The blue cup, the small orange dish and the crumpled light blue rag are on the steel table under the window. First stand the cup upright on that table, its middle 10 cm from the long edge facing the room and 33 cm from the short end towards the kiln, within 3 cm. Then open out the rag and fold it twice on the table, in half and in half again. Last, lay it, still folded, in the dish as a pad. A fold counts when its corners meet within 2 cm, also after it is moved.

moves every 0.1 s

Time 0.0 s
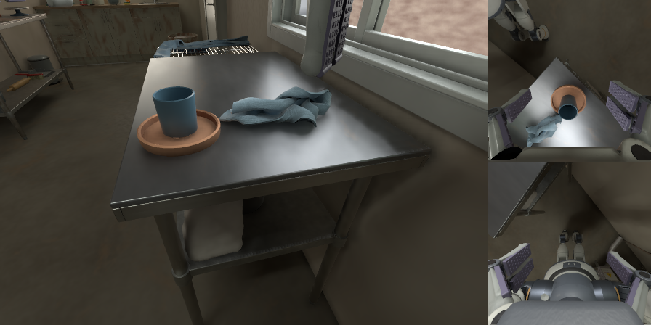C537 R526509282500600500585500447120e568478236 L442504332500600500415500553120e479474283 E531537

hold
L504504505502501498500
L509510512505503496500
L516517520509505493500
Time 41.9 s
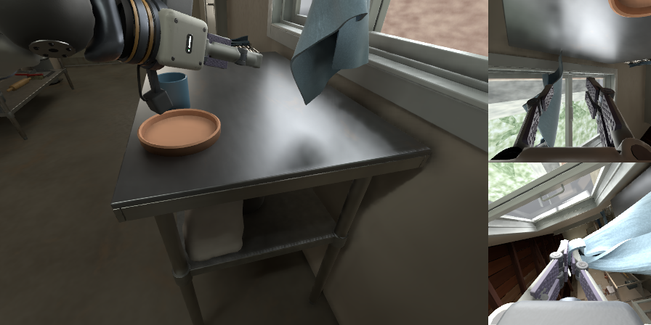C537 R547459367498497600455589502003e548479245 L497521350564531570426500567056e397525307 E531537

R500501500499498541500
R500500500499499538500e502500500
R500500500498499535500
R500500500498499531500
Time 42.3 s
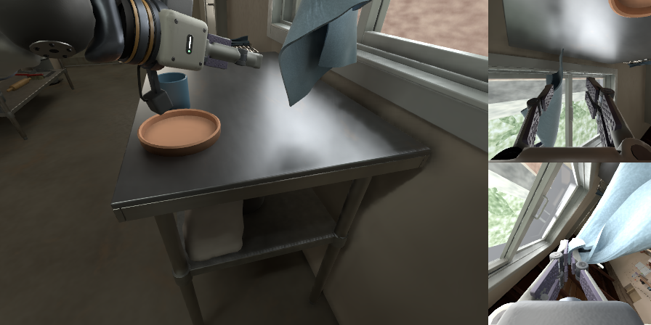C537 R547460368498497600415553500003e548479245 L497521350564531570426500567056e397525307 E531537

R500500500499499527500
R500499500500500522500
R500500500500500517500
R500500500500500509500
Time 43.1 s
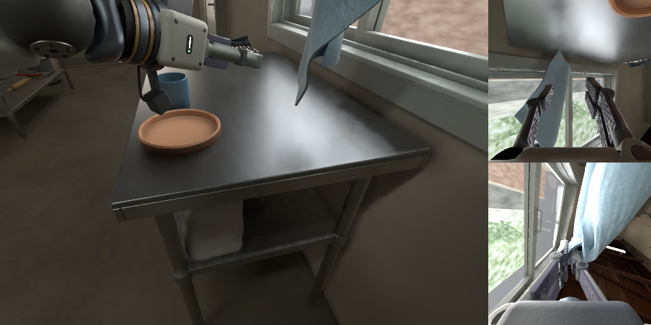C537 R547460368498497600402521499003e547478245 L497521350564531570426500567056e397525307 E531537

R500500499500500501500
hold
hold
hold
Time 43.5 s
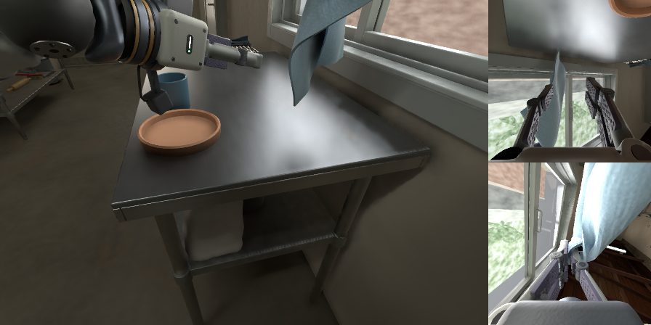C537 R547460367498497600402520499003e547478244 L497521350564531570426500567056e397525307 E531537

hold
hold
hold
hold
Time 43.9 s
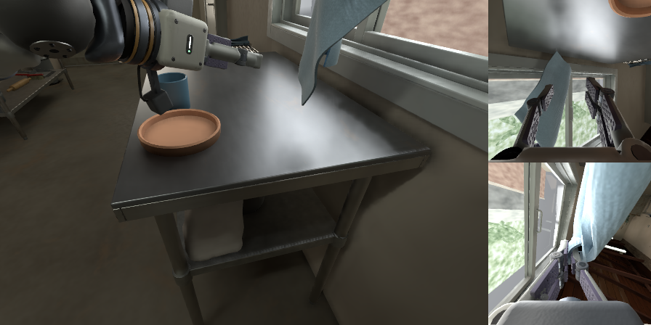C537 R547460367498497600402521499003e547478244 L497521350564531570426500567056e397525307 E531537

hold
hold
hold
hold
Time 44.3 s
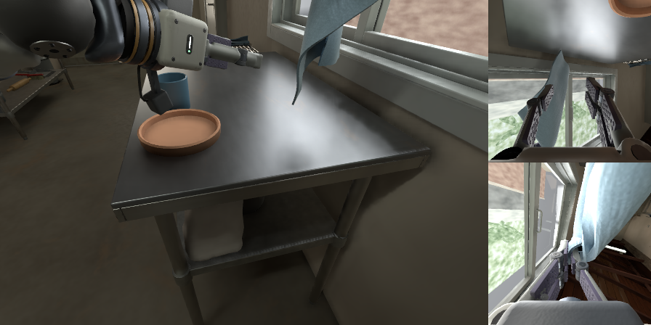C537 R547460367498497600402521499003e547478244 L497521350564531570426500567056e397525307 E531537

hold
hold
hold
hold
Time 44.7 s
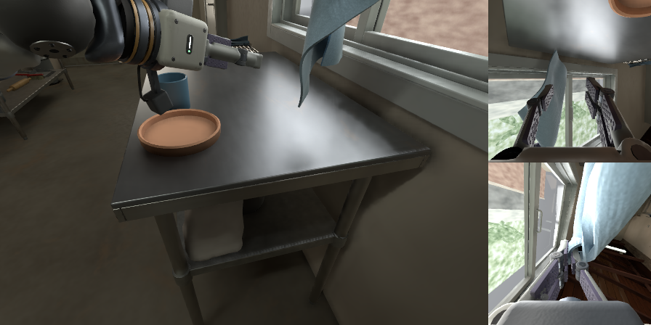C537 R547460367498497600402521499003e547478244 L497521350564531570426500567056e397525307 E531537

hold
hold
hold
hold
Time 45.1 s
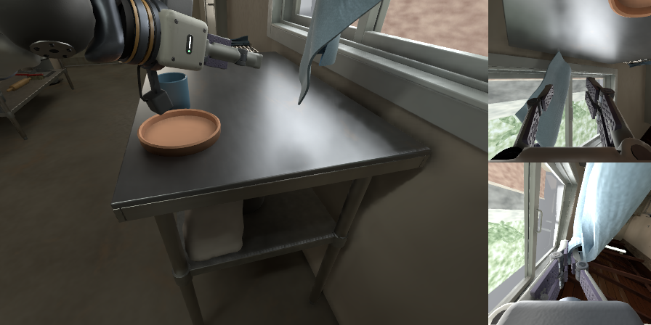C537 R547460367498497600402521499003e547478244 L497521350564531570426500567056e397525307 E531537

hold
hold
hold
hold
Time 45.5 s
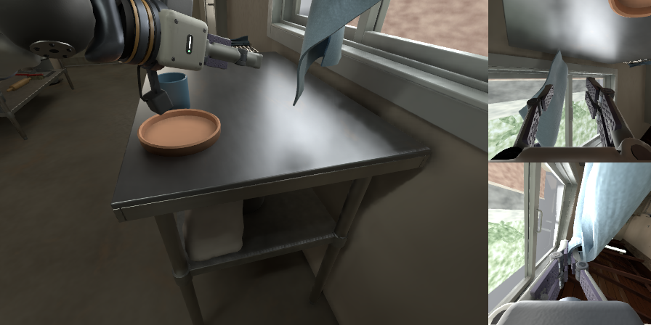C537 R547460367498497600402521499003e547478244 L497521350564531570426500567056e397525307 E531537

hold
hold
hold
hold
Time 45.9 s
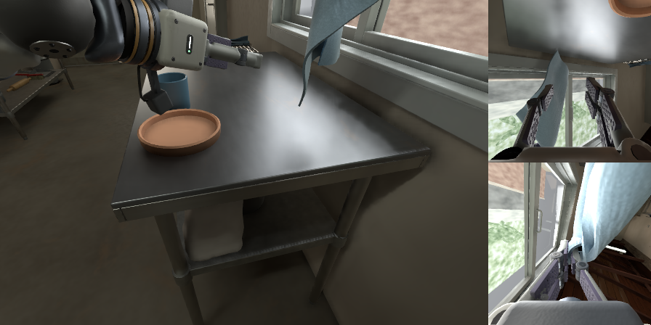C537 R547460367498497600402521499003e547478244 L497521350564531570426500567056e397525307 E531537

hold
hold
hold
hold
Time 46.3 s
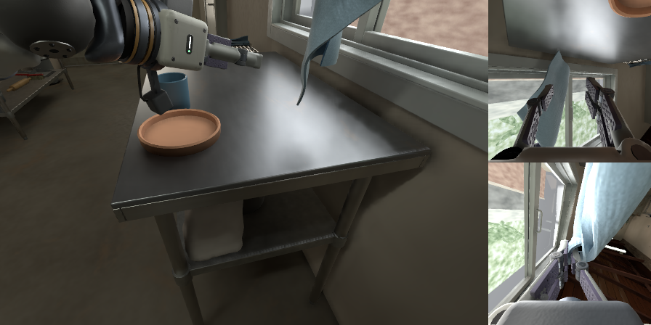C537 R547460367498497600402521499003e547478244 L497521350564531570426500567056e397525307 E531537

hold
hold
hold
hold
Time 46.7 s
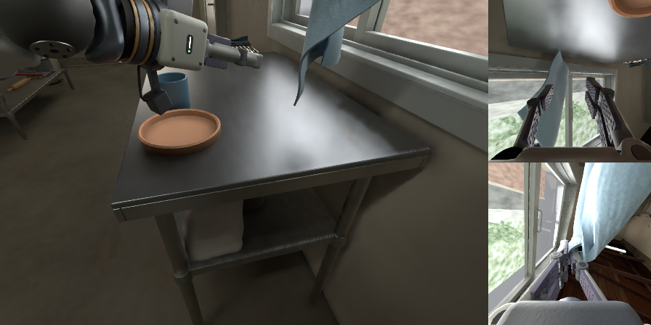C537 R547460367498497600402521499003e547478244 L497521350564531570426500567056e397525307 E531537

hold
hold
hold
hold
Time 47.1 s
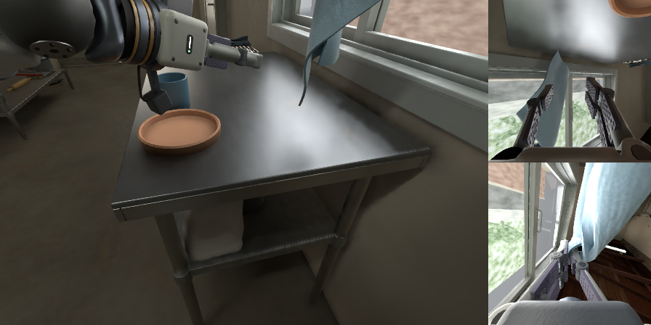C537 R547460367498497600402521499003e547478244 L497521350564531570426500567056e397525307 E531537

hold
hold
hold
hold
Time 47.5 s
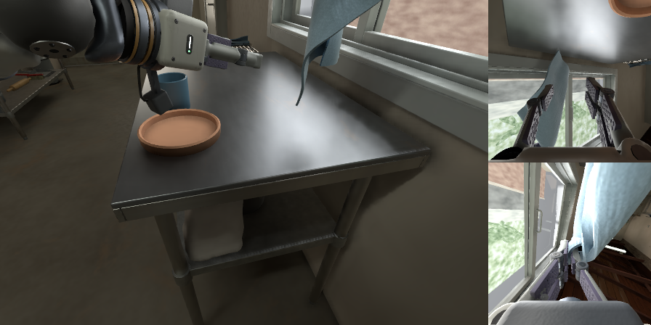C537 R547460367498497600402521499003e547478244 L497521350564531570426500567056e397525307 E531537

hold
hold
hold
hold
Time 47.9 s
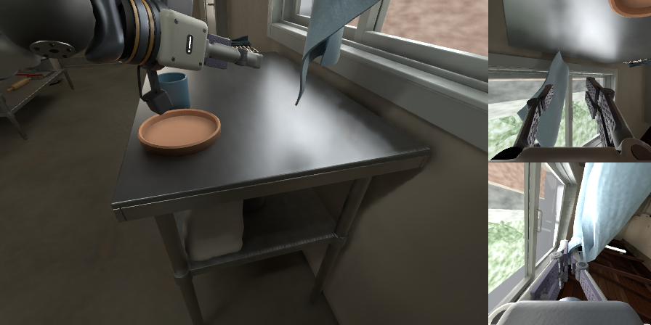C537 R547460367498497600402521499003e547478244 L497521350564531570426500567056e397525307 E531537

hold
hold
hold
hold
E496495
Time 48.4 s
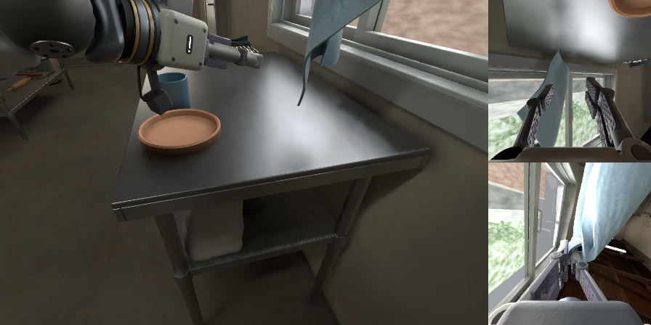C537 R547460367498497600402521499003e547478244 L497521350564531570426500567056e397525307 E531537

E481478
E464458
E456449
E466460
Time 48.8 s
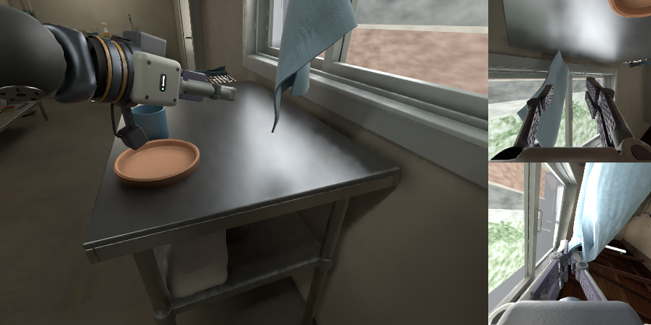C530 R532462371487497599403521488003e546481249 L484524348556531577419500558056e389527294 E525530

hold
hold
hold
hold
hold
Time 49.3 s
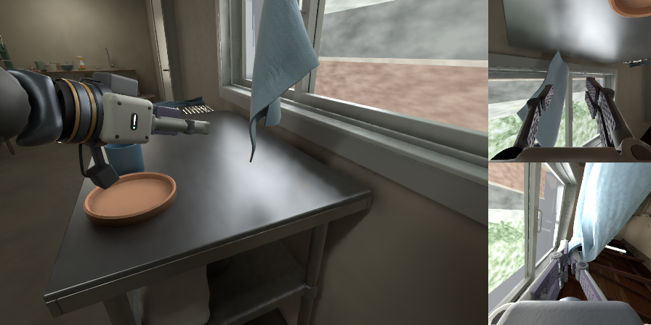C525 R522463372480497598404521481003e545482251 L476525347550531581415500553056e385529286 E521525

hold
L502499498497502499500
L505499495493505498500
L507499493490508496500
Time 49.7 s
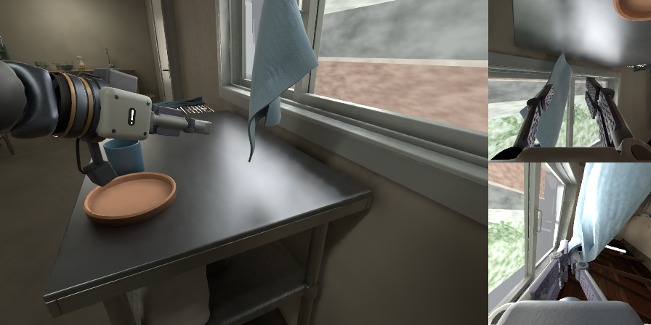C525 R522463372480497598404521481003e545482251 L477525345554535576418505556056e385528286 E521525

L509499492488510495500
L509499491486511495500
L510498490486512495500
L510498490486512494500
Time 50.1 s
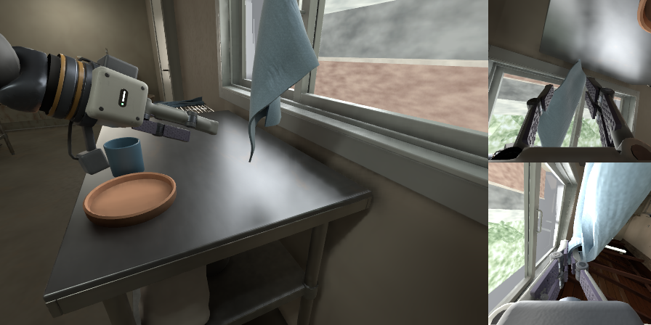C525 R522463372480497598404521481003e545482251 L481524341568544559428523566056e385528286 E521525

L511499491486511494500
L512499491486511494500
L513498490486512493500
L514498490488512492500
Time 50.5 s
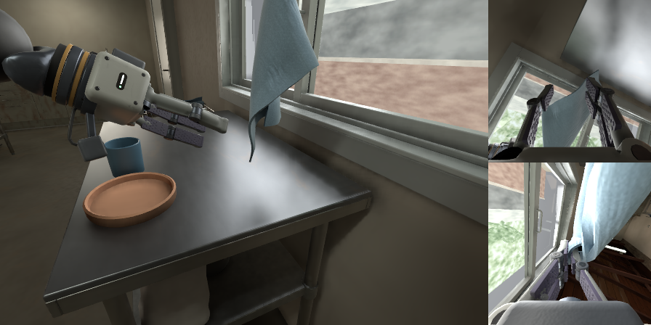C525 R522463372480497598404521481003e544482251 L486524337580547537442542570056e386527288 E521525

L516497491489512490500e505502508
L519497491491511488500e505504508
L522496491493511486500
L525494492497509485500
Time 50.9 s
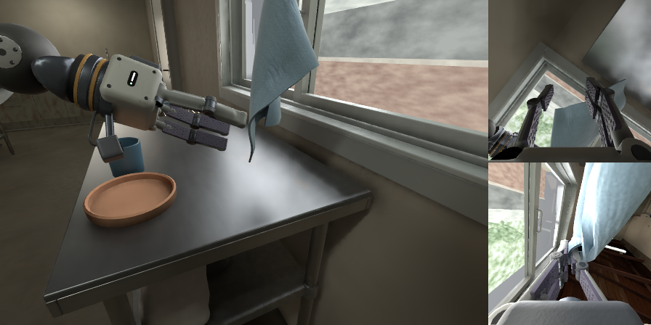C525 R522463372480497598404521481003e545482251 L495522334592535519463559572056e388528291 E521525

L526493494499507483500
L526494496499504482500
L524495498497500481500
L521496501495496483500
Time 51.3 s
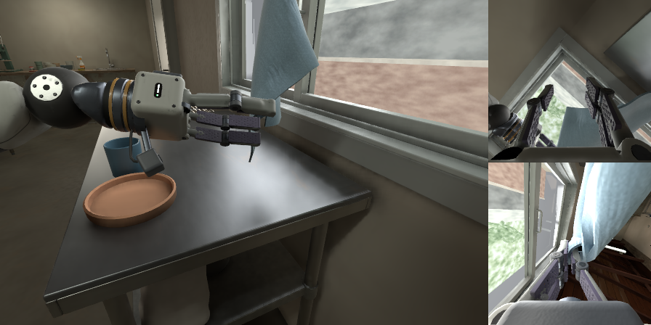C525 R522463372480497598404521481003e544482251 L505519332598512515481568570056e390530294 E521525

L518497503494492484500
L516497504492490485500
L514497504491490486500
L512497504491491487500
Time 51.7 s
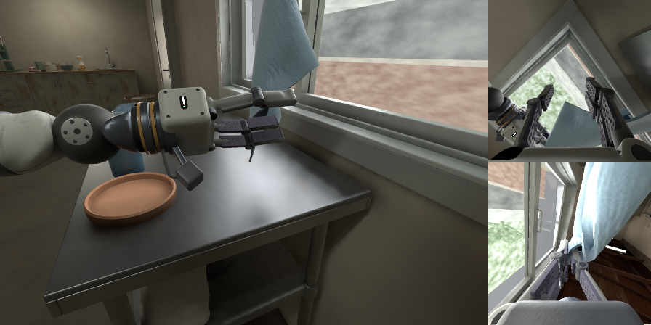C525 R522463372480497598404521481003e545482251 L512518334596495527487579560056e393526295 E521525

L510498505491489488500e513464500
L509499507490488489500e516474505
L509499508491489490500e517483509
L508499506493491491500e515490510
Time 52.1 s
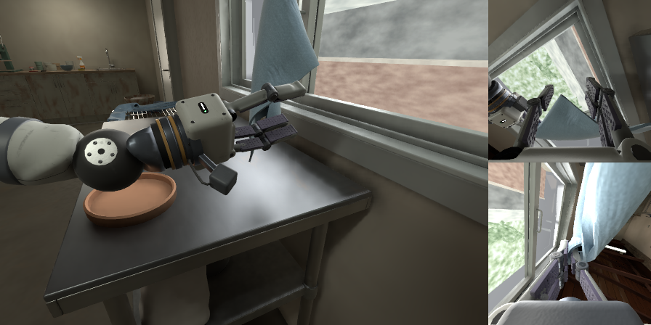C525 R522463372480497598404521481003e544482251 L516517337589485542493588547056e399515297 E521525

L506500503495494494500e512495508
L503500502497497497500e505498504
L501499500499499499500
hold
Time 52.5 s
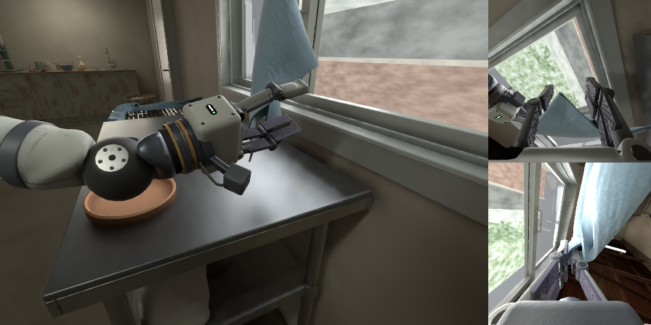C525 R522463372480497598404521481003e545482251 L517517338587483547494590543056e402513299 E521525

hold
hold
hold
hold
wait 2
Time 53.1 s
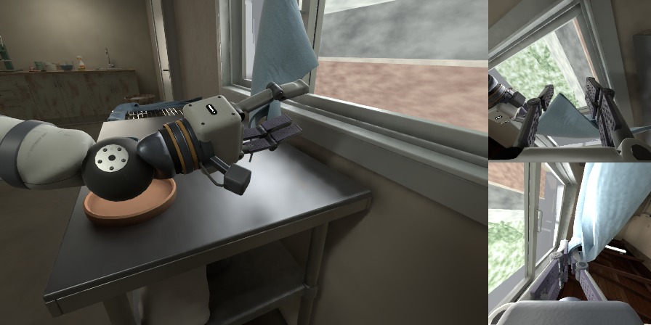C525 R522463372480497598404521481003e545482251 L517517338587483547494590544056e402513299 E521525

hold
hold
hold
R511500495502496499500 L501501498499499497500
R522500489505492498500 L503503496498498494500
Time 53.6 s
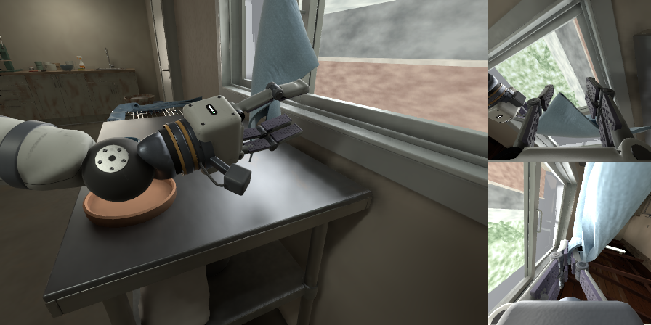C525 R523464372479496598404521480003e547481251 L517517337586482547495590543056e402513299 E521525

R526499485507492493500 L505505494497498492500
R520498487508495488500 L505505494496497490500
R510497490509498484500 L503505493496497488500
R505498493509501483500 L504506493496497488500
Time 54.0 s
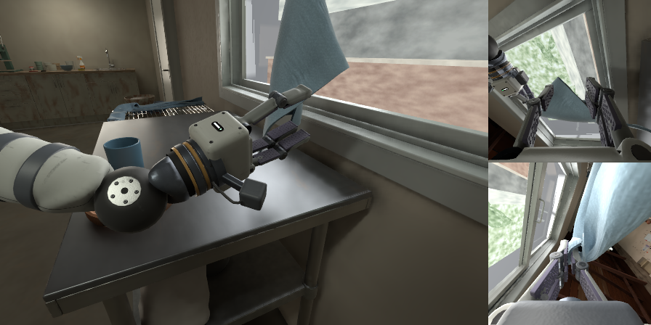C525 R531463366471490595410538477003e564481247 L518519335581473552506592538056e407515304 E521525

R504499495508503482500 L505507493495497488500
R502499496508503482500 L505506494495497487500
R501499496508503482500 L504505496496497487500
R502499496508504481500e502497495 L504505499496498487500
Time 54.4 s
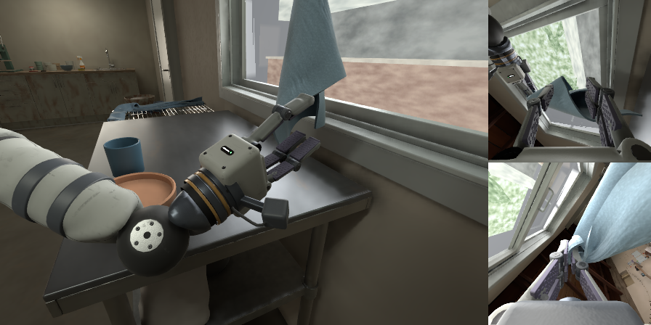C525 R532463364472486595422561486003e565480245 L520522332573463557521592532056e416519310 E521525

R502498495508504481500e504498495 L504505501496498487500
R501499494507504481500e507499496 L504504502497498487500
R502499494506504482500e508501496 L504504503497499487500
R502498493506505481500e509501496 L503503504497499486500
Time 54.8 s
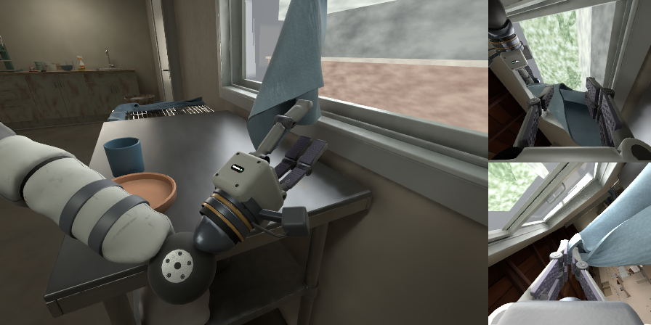C525 R533462362474484595441580497003e567479243 L522523333564454561537589528056e424525315 E521525

R502499492505505481500e509501496 L503504504497499487500
R502498491505506481500e510500495 L503502504497499487500
R503498491504506480500e511500495 L503503505497500488500
R503498491503506481500e510500495 L502502504497500490500
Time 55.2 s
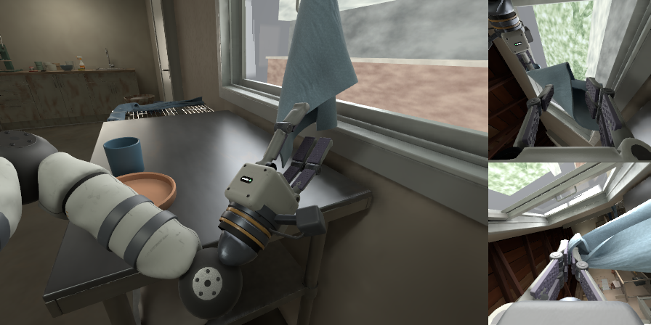C525 R534461359478485596464593507003e571479241 L523525335555446564552582524056e432531318 E521525

R502499492502505485500e507501496 L502502504498499492500
R501500495501504489500e505501498 L501502503498499493500
R500499497501502493500e502501499
hold
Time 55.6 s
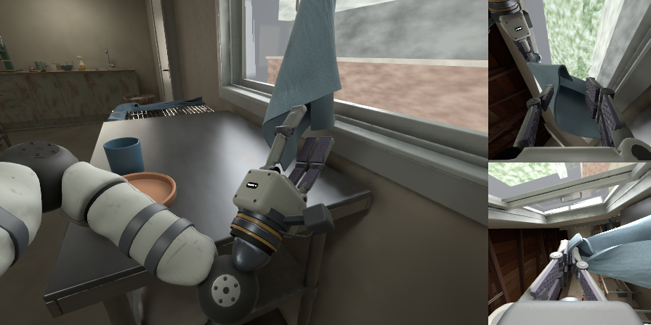C525 R534461356480486597480598510003e574480240 L523525336549443566560577523056e436534319 E521525

L500501500500500500500
hold
hold
hold
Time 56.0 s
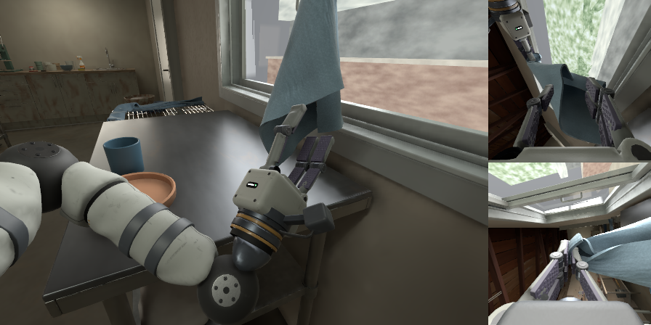C525 R534461356480486597481598510003e574480240 L523525336549443566560577523056e436534319 E521525

hold
hold
hold
hold
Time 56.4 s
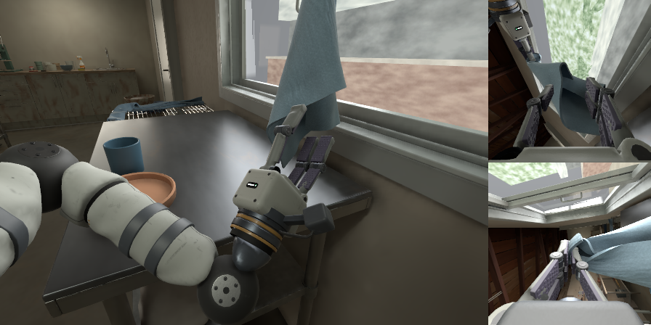C525 R534461356480486597481598510003e574480240 L523525336549443566560577523056e436534319 E521525

hold
hold
hold
hold
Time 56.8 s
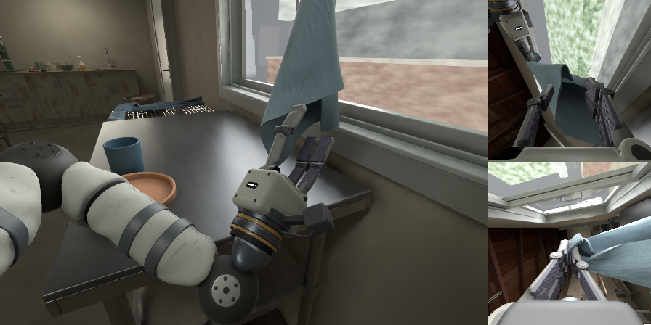C525 R534461356480486597481598510003e574480240 L523525336549443566560577523056e436534319 E521525

hold
hold
hold
hold
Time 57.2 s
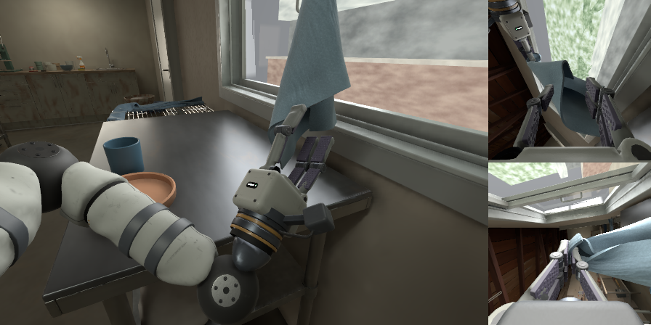C525 R534461356480486597481598510003e574480240 L523525336549443566560577523056e436534319 E521525

hold
hold
hold
hold
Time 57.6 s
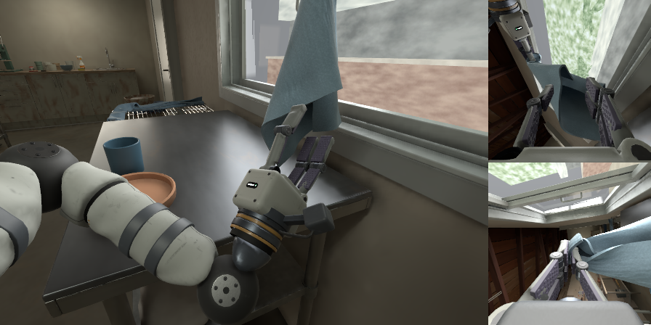C525 R534461356480486597481598510003e574480240 L523525336549443566560577523056e436534319 E521525

hold
hold
hold
hold
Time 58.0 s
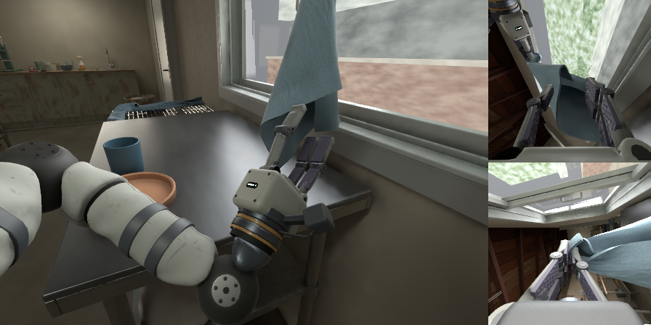C525 R534461356480486597481598510003e574480240 L523525336549443566560577523056e436534319 E521525

hold
hold
hold
hold
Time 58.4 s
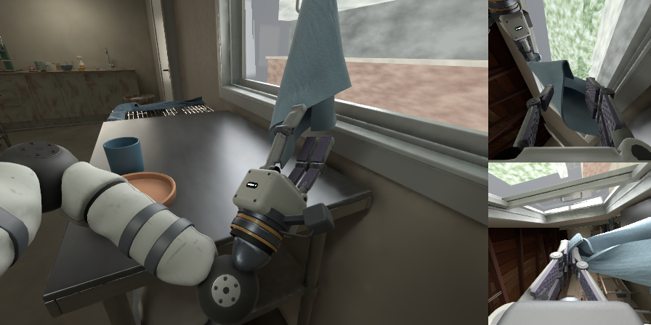C525 R534461356480486597481598510003e574480240 L523525336549443566560577523056e436534319 E521525

hold
hold
hold
hold
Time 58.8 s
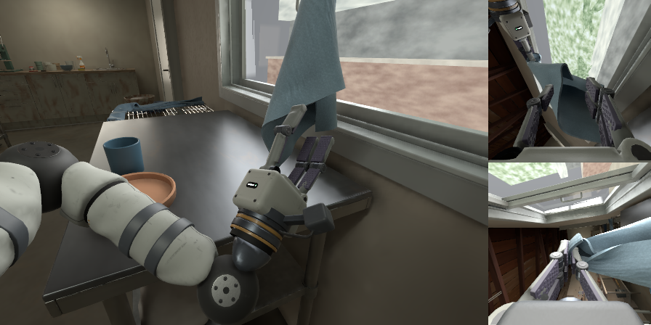C525 R534461356480486597481598510003e574480240 L523525336549443566560577523056e436534319 E521525

hold
hold
hold
hold
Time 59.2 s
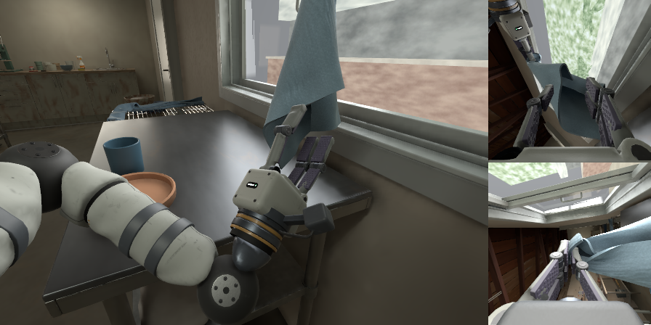C525 R534461356480486597481598510003e574480240 L523525336549443566560577523056e436534319 E521525

hold
hold
hold
hold
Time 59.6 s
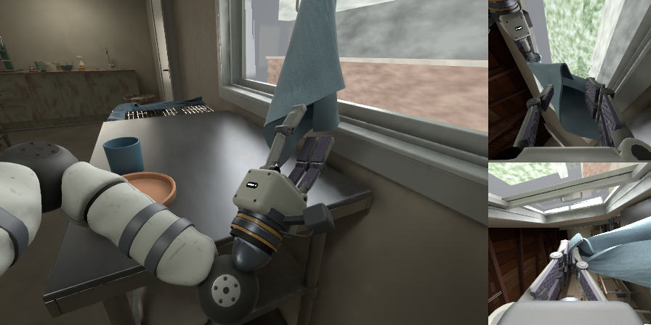C525 R534461356480486597481598510003e574480240 L523525336549443566560577523056e436534319 E521525

hold
hold
hold
hold
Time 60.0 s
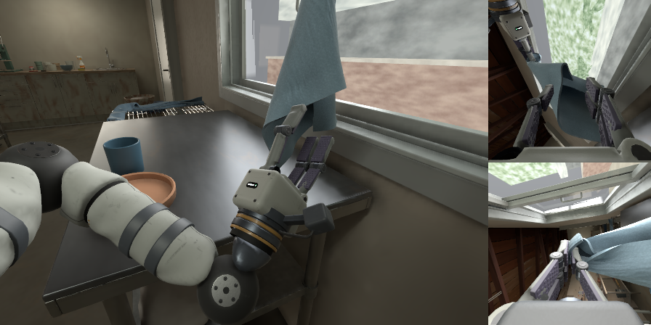C525 R534461356480486597481598510003e574480240 L523525336549443566560577523056e436534319 E521525

hold
hold
hold
hold
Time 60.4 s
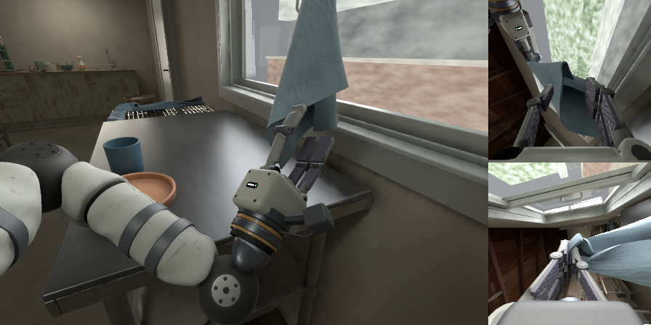C525 R534461356480486597481598510003e574480240 L523525336549443566560577523056e436534319 E521525

hold
hold
hold
hold
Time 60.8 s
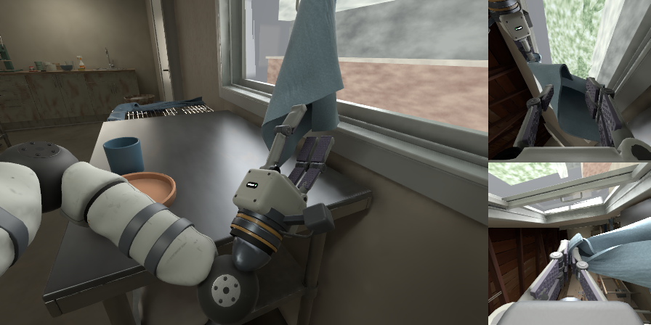C525 R534461356480486597481598510003e574480240 L523525336549443566560577523056e436534319 E521525

hold
L503501502500501496480
L506502504500501492500
L509504506500502487500
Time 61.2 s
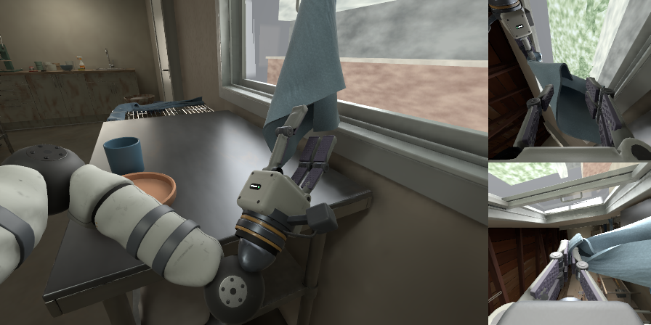C525 R534461356480486597481598510003e574480240 L525525337546440565564574522056e438536320 E521525

L510504507501502484500
L511504509501502482500
L511503509501503482500
L510502509501503482500
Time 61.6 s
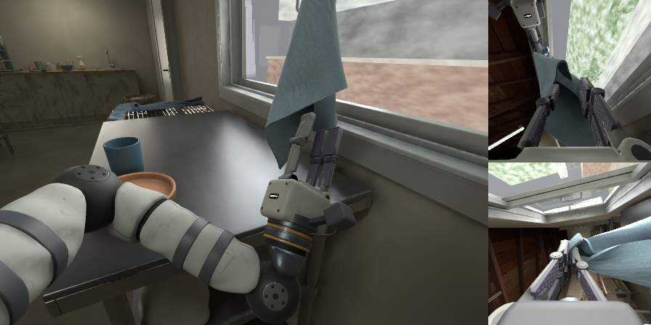C525 R534461356480487597481598510003e574480240 L529527340532430563581555520036e449544320 E521525

L510501509502504483500
L510499509503504483500
L509497510503505484500
L508494511504505484500
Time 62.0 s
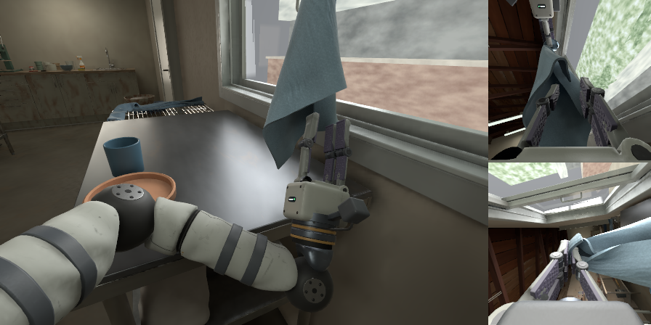C525 R534461356480487597481598510003e574480240 L533526344517421559593533517036e460550318 E521525

L508493511505505484500
L508492511506505484500
L508492510505505486500
L506493508504504489500
